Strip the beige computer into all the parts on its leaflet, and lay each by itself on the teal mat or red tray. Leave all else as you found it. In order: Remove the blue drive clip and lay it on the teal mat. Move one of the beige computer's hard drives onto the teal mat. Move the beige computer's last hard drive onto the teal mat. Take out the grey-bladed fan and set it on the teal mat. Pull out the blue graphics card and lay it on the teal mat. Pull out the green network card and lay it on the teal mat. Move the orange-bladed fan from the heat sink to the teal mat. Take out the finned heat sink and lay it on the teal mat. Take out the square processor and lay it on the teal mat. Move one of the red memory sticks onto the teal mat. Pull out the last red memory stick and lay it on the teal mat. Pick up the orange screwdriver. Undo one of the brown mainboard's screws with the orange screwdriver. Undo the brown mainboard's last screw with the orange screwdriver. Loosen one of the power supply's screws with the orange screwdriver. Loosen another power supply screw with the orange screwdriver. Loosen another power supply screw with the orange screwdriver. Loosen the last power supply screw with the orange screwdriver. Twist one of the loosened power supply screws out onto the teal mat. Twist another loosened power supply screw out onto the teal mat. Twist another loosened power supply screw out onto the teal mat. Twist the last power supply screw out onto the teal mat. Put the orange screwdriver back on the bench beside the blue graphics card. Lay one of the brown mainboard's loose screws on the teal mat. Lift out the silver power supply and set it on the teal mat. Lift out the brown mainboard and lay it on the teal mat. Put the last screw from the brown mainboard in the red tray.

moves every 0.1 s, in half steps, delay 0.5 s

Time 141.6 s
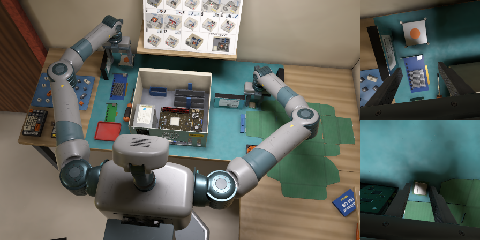C564 R594887466500600500599500489045e618791390 L425858513500600500600500490085e384781438

R406398479498584500500e482444518
R381414475498586500500
R367428472498586500500
R358442469498588500500
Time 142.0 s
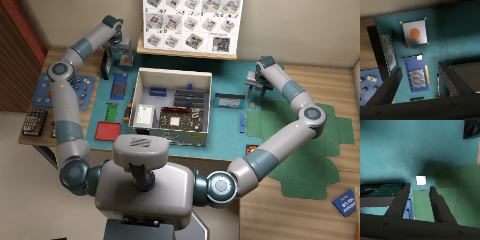C564 R593867466499600501594501466045e620783387 L425857513500600500600500490085e384781438

R354452470498588500500
R352462470498588500500e445466555
R350470468498588500500e437468560
R348478468500590500500e430468563
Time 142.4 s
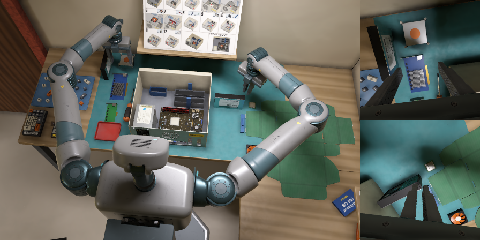C564 R578852464500600501570501428012e619773388 L425857513500600500600500490085e384782438

R348482468500590502500e424472564
R346490468500590502500e414472566
R350494470500586502500e412478565
R363498471500576502500e411482561
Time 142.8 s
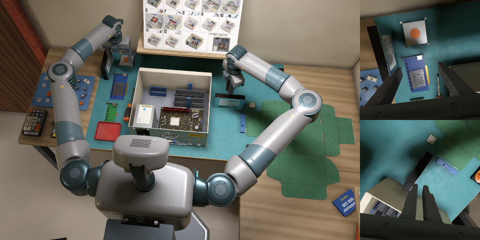C564 R556844459500600500529500404012e613768394 L425857513500600500600500490085e384782438

R381498475500562502500
R418500482500540502500
hold
hold
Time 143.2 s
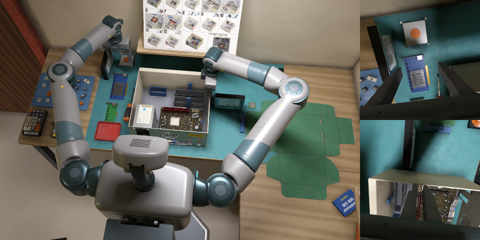C564 R532842455500600500480500402012e602762404 L425858513500600500600500490085e384782438

hold
R500498496
hold
R500504498
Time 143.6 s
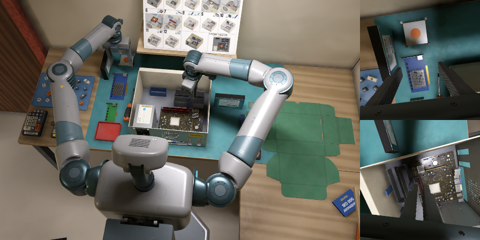C564 R514842452500600500451500413012e589759412 L425858513500600500600500490085e384782438

R502532498
R504566498
R506602495
R508626495
R508636495500500500500e490582519
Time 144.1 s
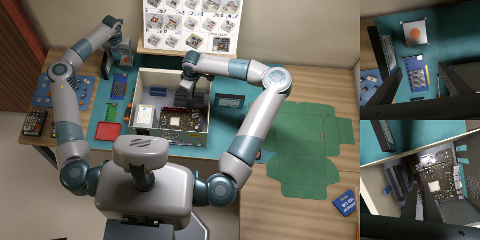C564 R513842451500600500449500414012e588759413 L425857513500600500600500490085e384782438

R508636495e488580517
R506616495
R504592496
R502570496
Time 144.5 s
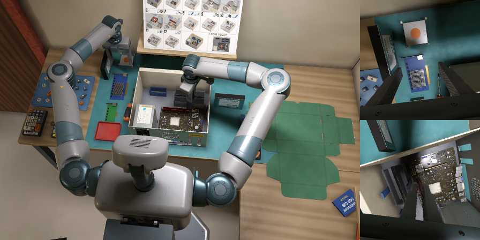C564 R513850451500600500449500414012e588764414 L425857513500600500600500490085e384782438

R502558496
R502538498
hold
R500506498
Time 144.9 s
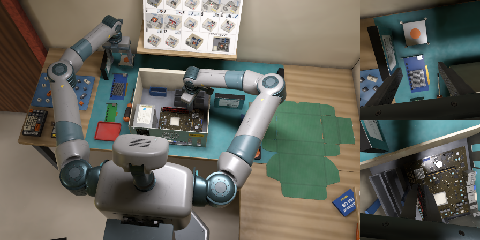C564 R514872451500600499449499414012e587776417 L425858513500600500600500490085e384782438

hold
hold
hold
hold
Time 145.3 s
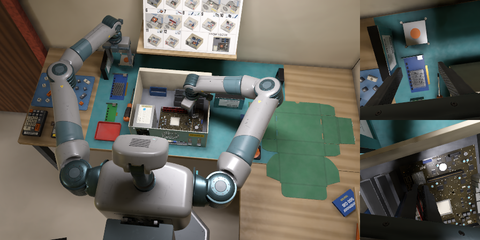C564 R515882451500600500449500414012e586782417 L425858513500600500600500490085e384782438

hold
R502498498
R502500498
hold
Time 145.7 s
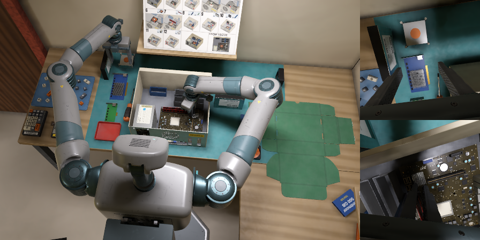C564 R515883451500600500449500414012e586783417 L425858513500600500600500490085e384782438

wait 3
R498498500
R496498500
R494498503
R492498503
R492498503
R490498503
R490498503
R492498503
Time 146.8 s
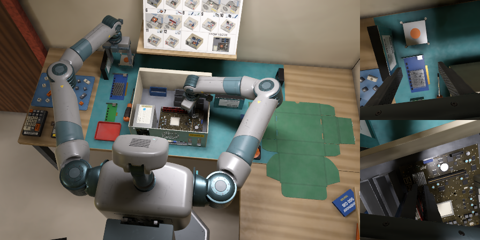C564 R514883451500600500449500414012e586783418 L425858513500600500600500490085e384782438

R500498498
hold
hold
hold
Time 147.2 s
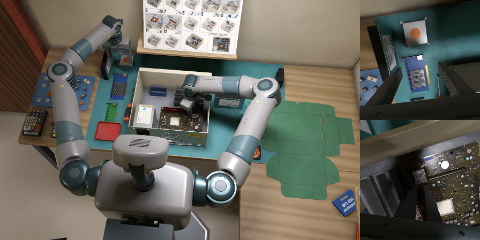C564 R513883452500600500449500414012e585783418 L425858513500600500600500490085e384782438

hold
hold
R500498498500500500488
hold
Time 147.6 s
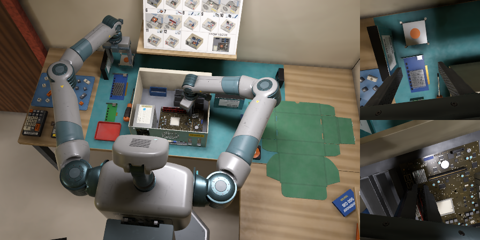C564 R513883452500600500449500414012e584783418 L425858513500600500600500490085e384782438

hold
hold
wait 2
R500490498
R502484496
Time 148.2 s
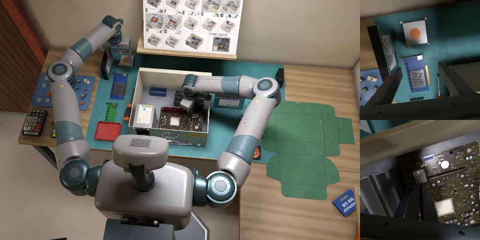C564 R513883452500600500449500414004e584783418 L425858513500600500600500490085e384782438

R502478496500492500500
R501472494500482500500
R503474492500470500500
R505476489500460500500
R505474489500452500500
R507468487500450500500
R508452481500456500500
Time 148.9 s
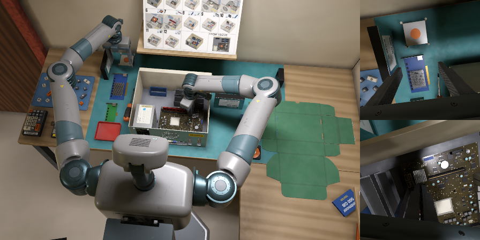C564 R513881452500600500451500413003e585783418 L425858513500600500600500490085e384782438

R513430471500466500500
R516402458494480501500e530442477
R521380448484490502500e530430473
R526368437474496502500
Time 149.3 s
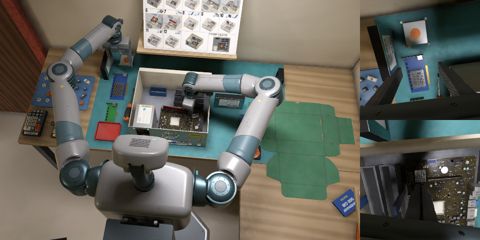C564 R514878450500600500471500404002e586780417 L425858513500600500600500490085e384782438

R531366427468498503500
R543382407464500503500
R558402390462500504500
R572428375460500504500e565486444
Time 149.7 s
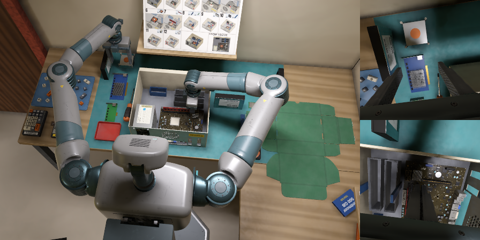C564 R516866446500600499489499401002e589774415 L425858513500600500600500490085e384782438

R582448370458500504500e576498435
R592468369458500504500e578512430
R598484370458500504500e577524426
R607500377460500502500
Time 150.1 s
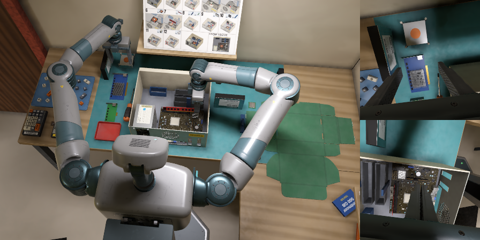C564 R521847435498599483490483402003e596764409 L425858513500600500600500490085e384782438

R612516387460500502500
R615536403460500502500
R617554423460500504500
R612578447460500502500e533564463
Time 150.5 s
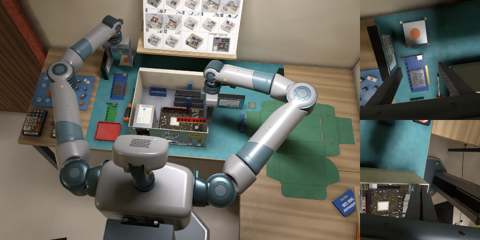C564 R534839415496593463491463407002e608762399 L425857513500600500600500490085e384782438

R600596470464500501500e517564484
R582616492474500500500e502564504
R563630506e492564519
R543642510
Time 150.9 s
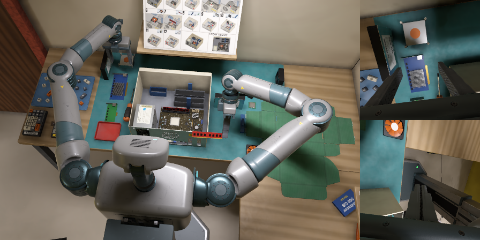C564 R551842398494583445492445417002e620768386 L425857513500600500600500490085e384782438

R527642509
R513624507
R504598504
R500568500
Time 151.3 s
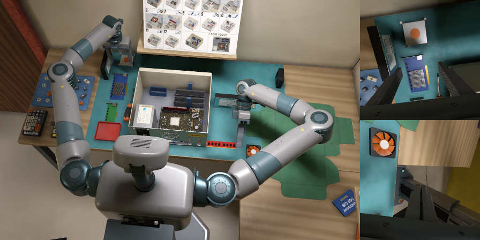C564 R567857394492571430493430429003e625779380 L425857513500600500600500490085e384782438

R500546498
R500526498
hold
R498504498
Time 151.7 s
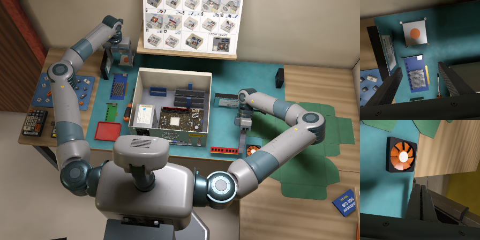C564 R571879396493570429493428431002e622789384 L425857513500600500600500490085e384782438

hold
hold
hold
hold
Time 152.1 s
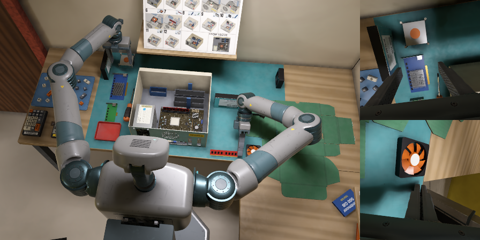C564 R572886396493571430493429430002e621794385 L425857513500600500600500490085e384782438

hold
R500494502500500500512
R501490506500500500518
R501488512
R500492516
R500494520
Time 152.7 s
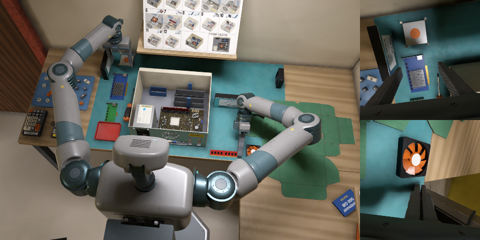C564 R571887396493571430493429430002e621794386 L425857513500600500600500490085e384782438

R500496520
hold
hold
R500498502
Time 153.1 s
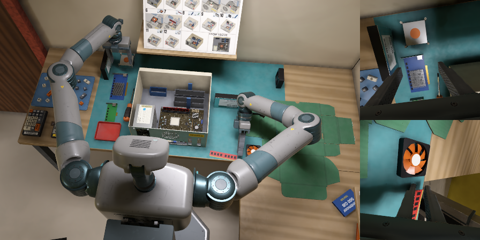C564 R572886397493571430493429430020e621794386 L425857513500600500600500490085e384782438

hold
hold
hold
R498468502e498480504
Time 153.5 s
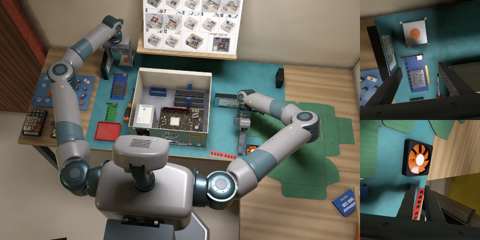C564 R572885400493571430493429430020e619794387 L425858513500600500600500490085e384782438

R499434506e502462502
R499396506
R493374507
R477368516
R454372528498500500494
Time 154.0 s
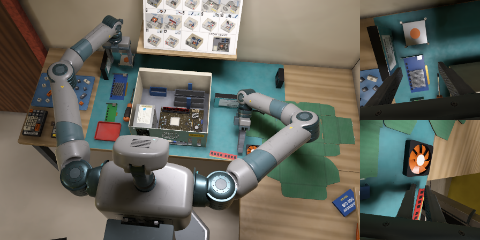C564 R572885400493571430493429430020e619794388 L425857513500600500600500490085e384782438

R432386545e461450550
R413398558500498500500e444454568
R402414568508498499500e435450573
R393426574520500498500
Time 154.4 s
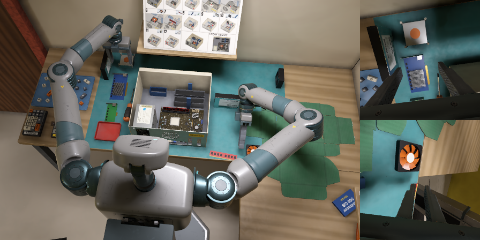C564 R572873402493571430492430429020e621787386 L425858513500600500600500490085e384782438

R389438577532500497500
R385446579540500496500
R383454581544500496500
R380462586544500496500
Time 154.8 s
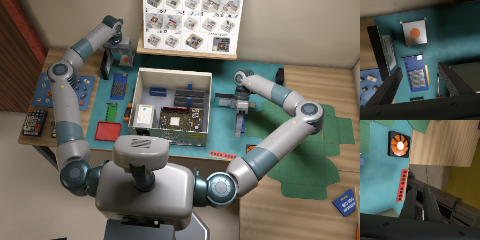C564 R563854408493571430493430429014e617778391 L425857513500600500600500490085e384782438

R378470588546500498500e423454554
R374476588546500498500e415454554
R374484586546502498500e411458553
R371494585546502498500e406466551
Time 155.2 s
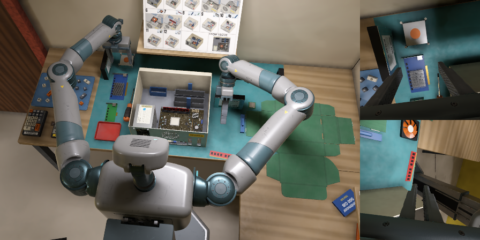C564 R546844421495580440492440420014e608770400 L425857513500600500600500490085e384782438

R373506584546500498500
R375514584546500498500
R387522577542500498500
R404524565534500499500
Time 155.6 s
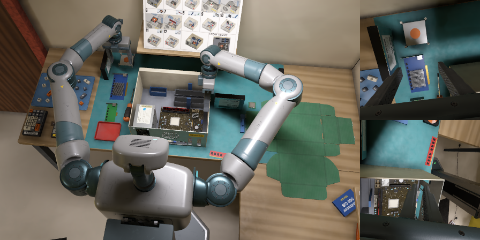C564 R528839435497592461491461408014e596763409 L425857513500600500600500490085e384782438

R436518544522500500500
hold
R489504509
hold
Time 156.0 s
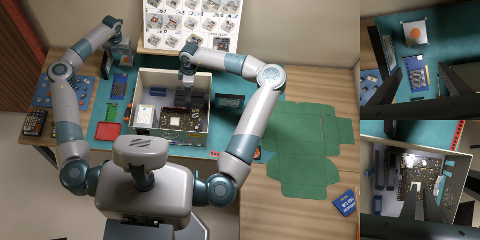C564 R508839448499599484490484402014e581757417 L425858513500600500600500490085e384782438

hold
hold
R502530498
R502564498
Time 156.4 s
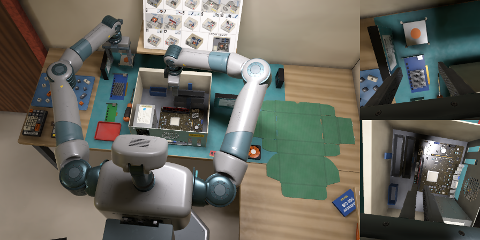C564 R495842457500600499490499400014e570757421 L425858513500600500600500490085e384782438

R504600498e490558517
R502620498502500500500
R502630500
R502630498
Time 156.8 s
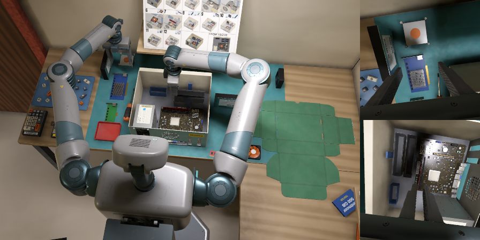C564 R495842458500600499490499400014e570757421 L425858513500600500600500490085e384782438

R502614498
R502596498
R502574498
R502558498
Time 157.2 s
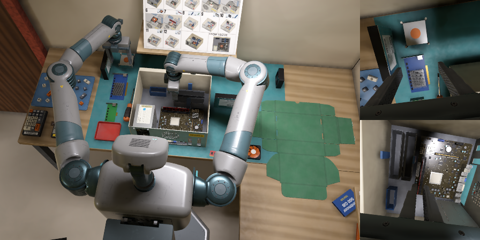C564 R495855458500600499490499400014e569764423 L425858513500600500600500490085e384782438

R502538498
hold
hold
R500500498
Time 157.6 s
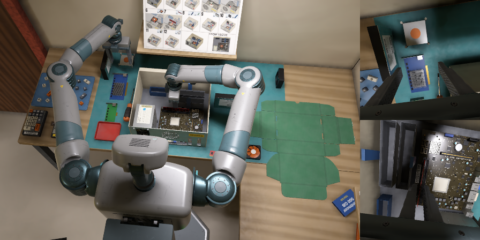C564 R495874458500600500490500400014e568776425 L425858513500600500600500490085e384782438

hold
hold
R500498498500500500486
hold
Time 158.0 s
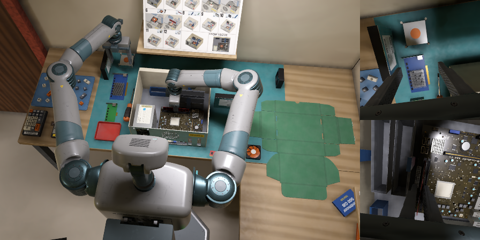C564 R495882458500600500490500400014e567781426 L425858513500600500600500490085e384782438

hold
hold
hold
hold
R502486502
